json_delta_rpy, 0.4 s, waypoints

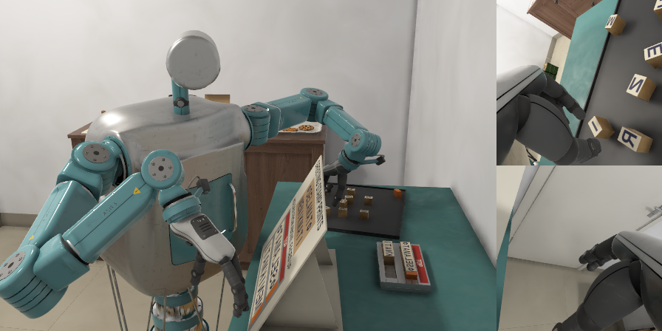R 468 -239 176, 0 0 -100, 100 0 0, 96, tips 15 -12 123, 21 106 124, 4 106 125. L 204 436 59, -2 -21 -98, 99 -12 0, 17, tips 15 -24 124, 15 -70 125, 6 -43 74. Base. Camera 1032 -710 650, -68 66 -32, 71 71 -3

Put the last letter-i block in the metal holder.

{"right": {"position": {"x": 0.1, "y": 0.1, "z": 0.0}}, "left": {"position": {"x": -7.4, "y": -0.4, "z": -14.7}, "rotation": {"roll": 0.4, "pitch": 0.4, "yaw": 1.0}, "thumb": {"thumb_x": 0.2, "thumb_y": -0.2, "thumb_z": 0.0}, "index": {"index_x": -0.1, "index_y": 0.9, "index_z": -0.1}, "middle": {"middle_x": 0.0, "middle_y": -0.1, "middle_z": 0.3}}}
